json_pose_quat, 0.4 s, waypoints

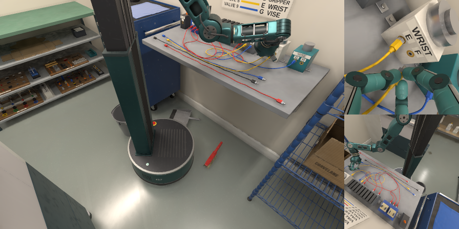R 615 67 945, 58 50 -64, 81 -45 39, 5, tips 0 -10 148, 9 5 153, -11 6 150. Base. Camera 162 -794 1391, -5 69 -72, 100 4 -3
{"arm": {"position": [0.615, 0.067, 0.945], "rotation": [0.039, -0.737, -0.525, -0.423], "gripper": 0.005, "thumb": [0.000, -0.010, 0.148], "index": [0.009, 0.005, 0.153], "middle": [-0.011, 0.006, 0.150]}, "base": [0.000, 0.000, 0.000]}

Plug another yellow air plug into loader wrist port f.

{"arm": {"position": [0.628, 0.083, 0.936], "rotation": [0.041, -0.737, -0.528, -0.419], "gripper": 0.012, "thumb": [0.000, 0.010, 0.134], "middle": [0.019, -0.011, 0.125]}}
